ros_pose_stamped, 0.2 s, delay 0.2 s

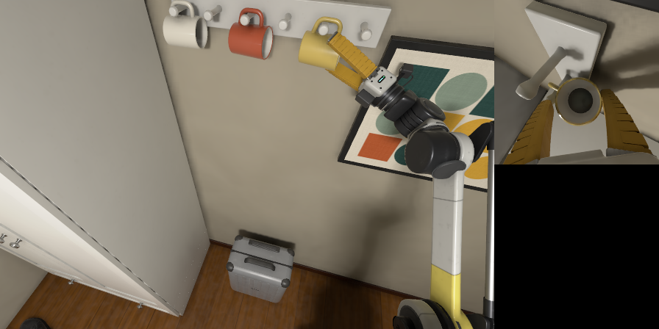R 700 -194 1702, 93 27 26, 36 -47 -80, 92. Camera 271 281 2002, 55 -32 -77, -49 -87 1
pose: {position: {x: 0.6999, y: -0.1940, z: 1.7023}, orientation: {x: -0.573, y: 0.207, z: -0.639, w: 0.470}}
gripper: {position: 0.0918}

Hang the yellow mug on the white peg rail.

pose: {position: {x: 0.6647, y: -0.2047, z: 1.6921}, orientation: {x: -0.573, y: 0.206, z: -0.639, w: 0.470}}
gripper: {position: 0.0917}
